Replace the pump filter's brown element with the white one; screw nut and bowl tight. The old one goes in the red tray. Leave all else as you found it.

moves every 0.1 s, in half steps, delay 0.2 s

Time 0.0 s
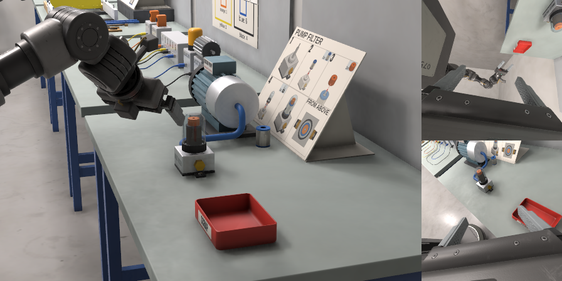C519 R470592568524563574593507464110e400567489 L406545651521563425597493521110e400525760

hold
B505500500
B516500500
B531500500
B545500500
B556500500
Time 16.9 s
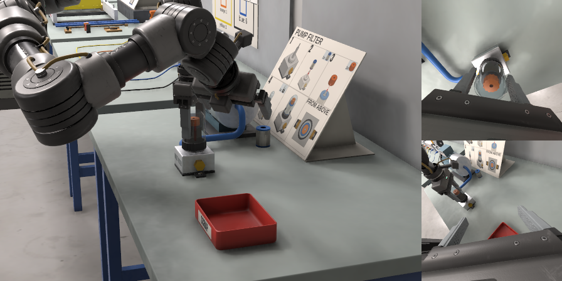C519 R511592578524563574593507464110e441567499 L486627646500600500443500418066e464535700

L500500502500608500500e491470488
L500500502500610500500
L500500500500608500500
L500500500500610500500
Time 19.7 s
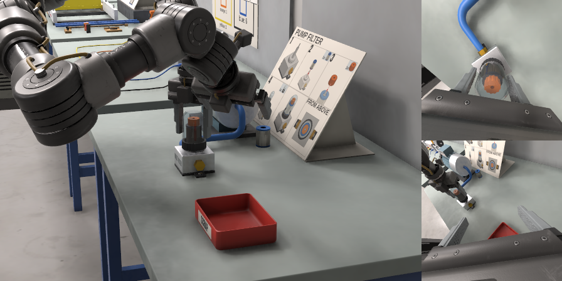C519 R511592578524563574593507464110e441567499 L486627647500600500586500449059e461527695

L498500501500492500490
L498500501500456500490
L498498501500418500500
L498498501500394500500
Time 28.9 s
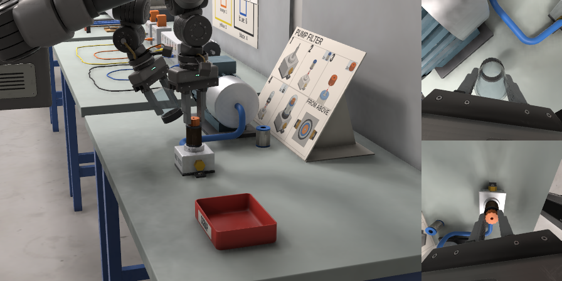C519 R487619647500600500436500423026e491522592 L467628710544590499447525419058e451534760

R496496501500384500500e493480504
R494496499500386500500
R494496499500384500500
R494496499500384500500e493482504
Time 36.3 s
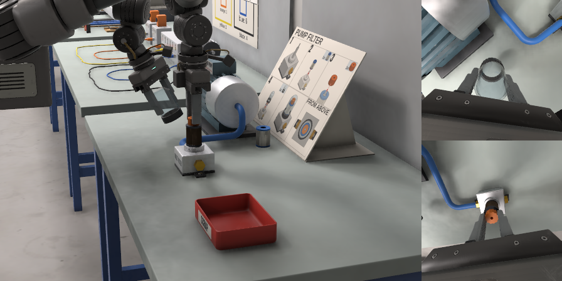C519 R486619647500600500554500416026e491519593 L467628710544590499447525419058e451534760

R496496499500382500500
R497494497500382500500
R499494498500382500500e490478506
R499494498500382500500
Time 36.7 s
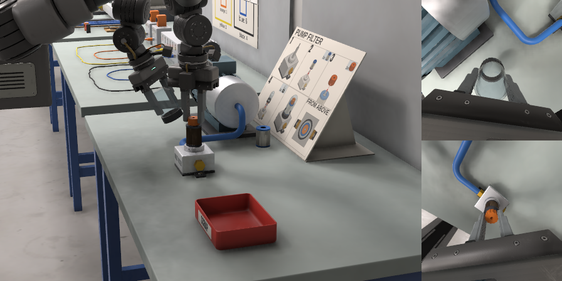C519 R486619647500600500600500493026e489516594 L467628710544590499447525419058e451534760

R499494498500382500500
R499494498500384500500
R499494498500382500500e488478507
R499494498500382500500
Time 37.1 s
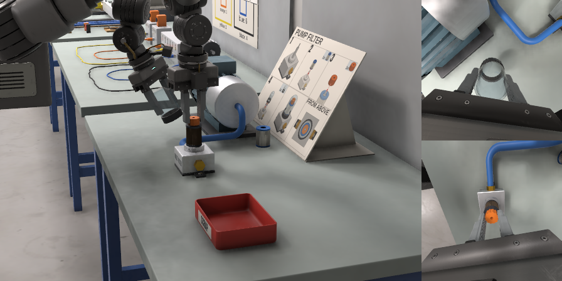C519 R486619647500600500579500562026e488513596 L467628710544590499447525419058e451534760

R499492498500382500500
R499492498500382500500
R498492500500406500500e490482506
R498492500500450500500e493486503
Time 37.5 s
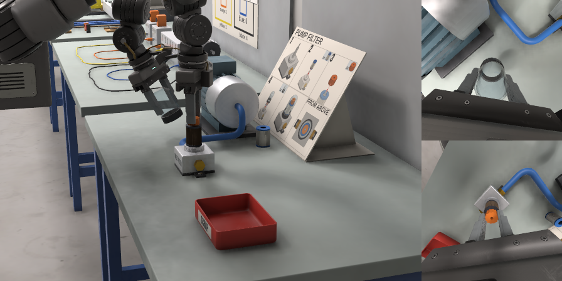C519 R486619647500600500508500600026e486510598 L467628710544590499447525419058e451534760

Re496490499
hold
hold
R498492500502500500510
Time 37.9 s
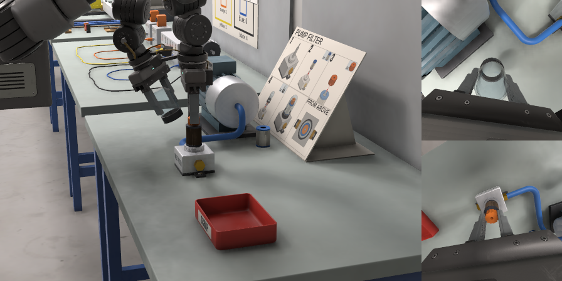C519 R486619647500600500485500599026e485509598 L467628710544590499447525419058e451534760

R498492500502500500509
hold
hold
R500500498500526500500
R500502498500570500500
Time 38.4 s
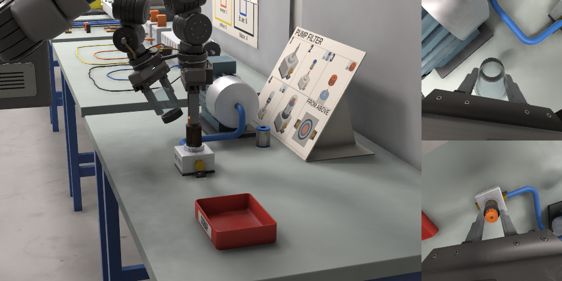C519 R486618647500600500485500599035e485508598 L467628710544590499447525419058e451534760

R500502500500604500500
R500502500500616500500e507514496
R500500500500618500500
R498500500500618500500
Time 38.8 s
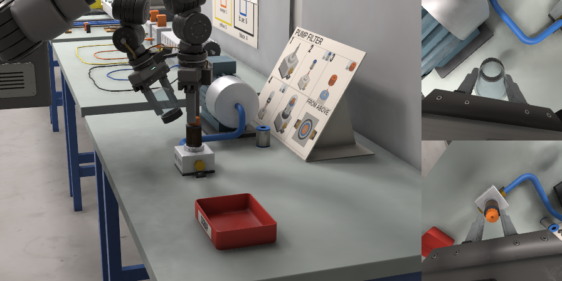C519 R486618647500600500546500589035e486511596 L467628710544590499447525419058e451534760

R498500500500618500500
R500500500500618500500e505512495
R502502500500618500500
R500502502500616500500
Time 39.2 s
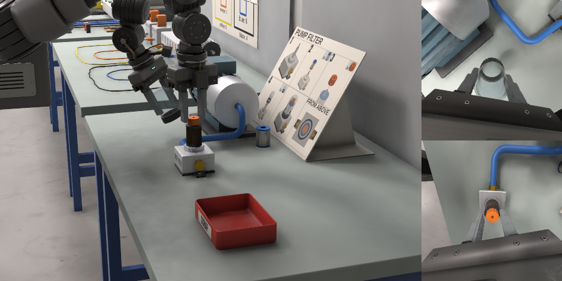C519 R486618647500600500594500535035e488514595 L467628710544590499447525419058e451534760

R500500500500618500500
R500500500500618500500e506512493
R500500498500616500500
R500500500500618500500
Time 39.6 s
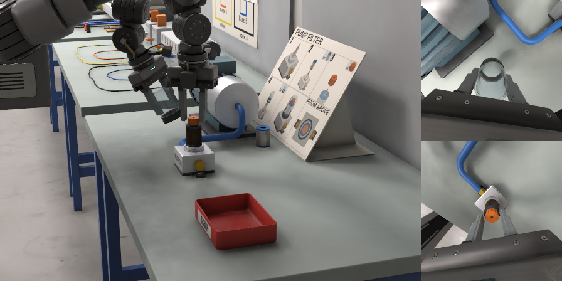C519 R486618647500600500589500455035e490517593 L467628710544590499447525419058e451534760

R500500500500618500500e505512495
R500502500500620500500
R500500500500618500500
R498500500500618500500
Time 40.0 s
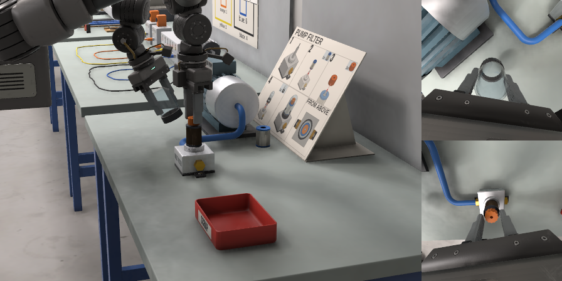C519 R486618647500600500527500404035e491520592 L467628710544590499447525419058e451534760

R498500500500618500500e505512497
R500502500500618502500
R500500500500618500500
R500500500500620500500e504514499
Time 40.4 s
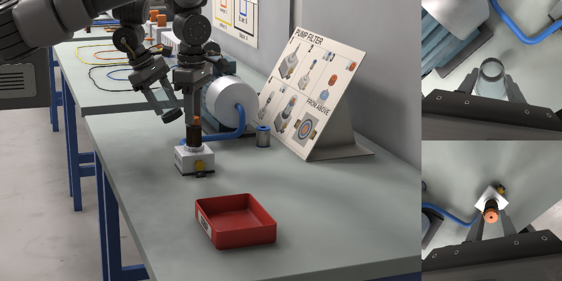C519 R486618647500600500438500421035e492523591 L467628710544590499447525419058e451534760

R500500500500618500500
R500500500500616502500
R498500500500592502500
R498500500500548500500
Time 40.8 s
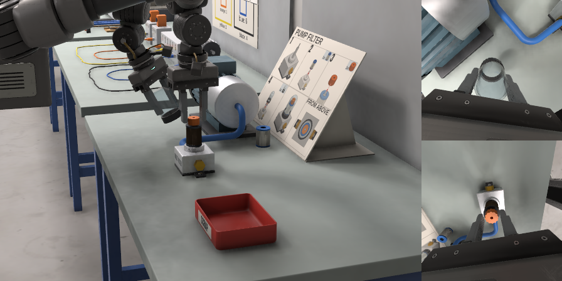C519 R486619647500600500401500484035e493527590 L467628710544590499447525419058e451534760

R500500500
hold
R500500500500498500465
hold
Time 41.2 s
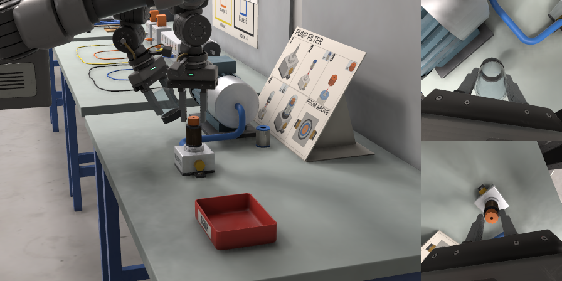C519 R486619647500600500401500515035e494528590 L467628710544590499447525419058e451534760

hold
hold
R500500500500476500500e497490503
R500500500500432500500
